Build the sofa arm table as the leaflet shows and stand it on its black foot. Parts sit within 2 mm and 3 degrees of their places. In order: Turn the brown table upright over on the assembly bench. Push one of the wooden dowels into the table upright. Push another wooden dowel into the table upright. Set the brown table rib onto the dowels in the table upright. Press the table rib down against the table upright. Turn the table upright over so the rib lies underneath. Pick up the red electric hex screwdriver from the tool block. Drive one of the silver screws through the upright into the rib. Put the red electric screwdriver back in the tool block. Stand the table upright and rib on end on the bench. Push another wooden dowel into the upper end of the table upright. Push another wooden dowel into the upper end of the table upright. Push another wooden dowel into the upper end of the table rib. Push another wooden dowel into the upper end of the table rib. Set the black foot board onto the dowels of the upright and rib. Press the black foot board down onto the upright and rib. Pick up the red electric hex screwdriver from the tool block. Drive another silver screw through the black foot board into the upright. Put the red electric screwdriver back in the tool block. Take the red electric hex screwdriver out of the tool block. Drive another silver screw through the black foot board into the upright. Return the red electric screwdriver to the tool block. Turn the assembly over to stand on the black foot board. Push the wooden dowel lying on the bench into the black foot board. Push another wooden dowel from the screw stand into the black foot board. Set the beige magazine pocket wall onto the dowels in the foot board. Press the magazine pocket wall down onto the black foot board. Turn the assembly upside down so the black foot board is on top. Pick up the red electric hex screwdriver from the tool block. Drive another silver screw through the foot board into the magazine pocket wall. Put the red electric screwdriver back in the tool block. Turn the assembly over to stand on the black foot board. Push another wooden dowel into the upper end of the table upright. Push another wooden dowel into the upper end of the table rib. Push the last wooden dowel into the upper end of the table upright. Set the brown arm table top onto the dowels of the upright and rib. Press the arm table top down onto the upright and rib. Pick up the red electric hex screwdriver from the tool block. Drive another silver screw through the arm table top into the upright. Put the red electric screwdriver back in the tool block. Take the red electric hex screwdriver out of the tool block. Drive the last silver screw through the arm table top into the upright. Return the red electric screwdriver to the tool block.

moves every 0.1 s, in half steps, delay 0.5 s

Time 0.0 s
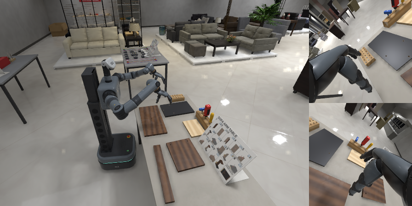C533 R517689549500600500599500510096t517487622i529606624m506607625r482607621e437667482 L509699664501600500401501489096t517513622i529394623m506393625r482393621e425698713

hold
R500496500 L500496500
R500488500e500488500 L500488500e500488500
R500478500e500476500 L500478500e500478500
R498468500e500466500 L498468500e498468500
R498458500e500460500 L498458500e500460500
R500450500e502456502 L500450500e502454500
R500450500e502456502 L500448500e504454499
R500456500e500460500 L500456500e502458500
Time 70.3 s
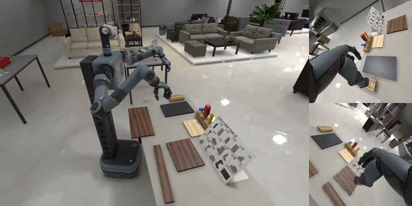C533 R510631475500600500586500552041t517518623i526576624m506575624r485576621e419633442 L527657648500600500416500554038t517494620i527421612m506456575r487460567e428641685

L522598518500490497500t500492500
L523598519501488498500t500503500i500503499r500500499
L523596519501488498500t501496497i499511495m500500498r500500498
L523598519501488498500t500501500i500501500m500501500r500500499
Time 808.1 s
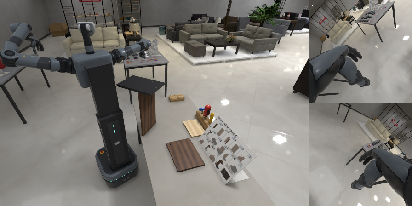C533 R454656762498600502440497580072t517502624i528591625m506591625r483591621e462595655 L239588607500600499500499400073t517498624i528409625m506409625r483409621e265573503

L494504508 B500500499
B500500497
B500500495
R504498496 B500500492
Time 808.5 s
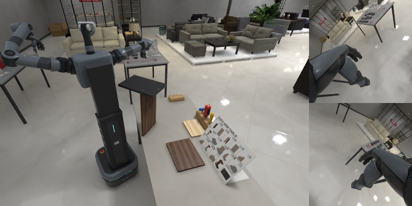C533 R460655759498600503441496581072t517502624i528591625m506591625r483591621e462594655 L242587607500600500498500400073t517498624i528409625m506409625r483409621e264573506

B500500491
B500500489
B500500488
B500500487
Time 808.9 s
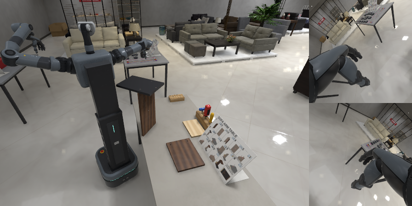C533 R460656760498600502442497581072t517502624i528591625m506591625r483591621e463594655 L241588609500600500498500400073t517498624i528409625m506409625r483409621e264573507

B500500486
B500500485
B500500484
B500500484
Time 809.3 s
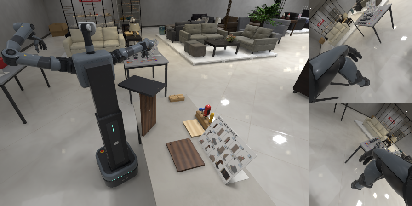C533 R466656757498600502444497583072t517502624i528591625m506591625r483591621e466594653 L243587613500600500495500400073t517498624i528409625m506409625r483409621e262573510

B500500484
B500500483
B500500483
B500500482
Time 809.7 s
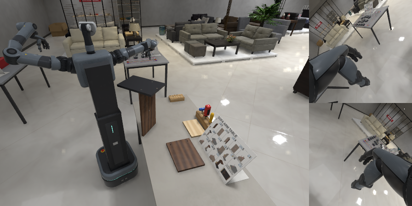C533 R476655752498600503448497586072t517502624i528591625m506591625r483591621e471594648 L246587619500600500490500401073t517498624i528409625m506409625r483409621e260573516

B500500483
B500500483
B500500484
B500500484
